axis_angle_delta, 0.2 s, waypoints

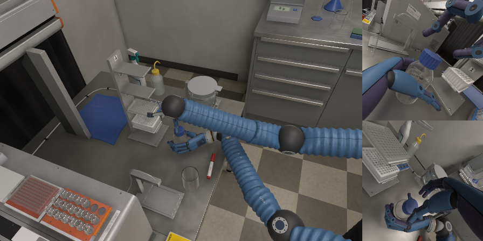R 1009 -178 175, 0 1 -100, 24 -97 -1, 71, tips 15 -1 142, 24 84 142, 6 84 142, -9 31 71. L 1042 -198 57, 95 -15 -26, -16 -99 0, 82, tips 15 12 143, 23 -95 142, 6 -75 143, -11 -91 137. Camera 644 476 1016, 32 -60 -74, -92 -39 -8

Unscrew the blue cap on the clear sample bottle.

right position: 0.0 0.0 0.0; rotation: -0.08 0.01 -1.00 5.5; gripper: 7.0; thumb: 0.0 0.0 0.0; index: 0.0 0.0 0.0; middle: 0.0 0.0 0.0; ring: 0.0 0.0 0.0
left position: 0.0 0.0 0.0; gripper: 7.9; thumb: 0.0 0.0 0.0; index: 0.0 0.0 0.0; middle: 0.0 0.6 0.0; ring: 0.0 -0.1 0.0
